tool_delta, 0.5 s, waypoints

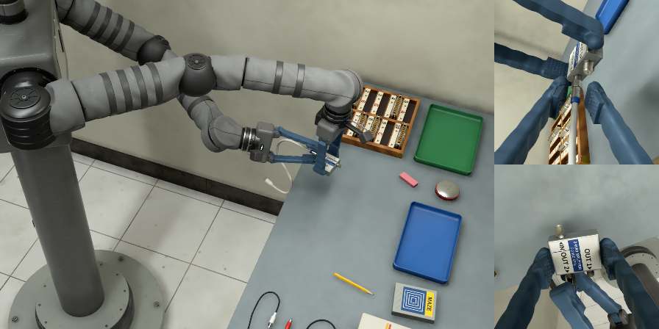R 230 1316 1218, -3 100 2, -56 0 -83, 54. L 203 1329 1256, 98 17 -9, -18 96 -22, 21. Camera 2241, 2 74 67, 100 -2 0

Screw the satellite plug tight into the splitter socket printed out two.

R500500500500500500490 L500503495434500384500
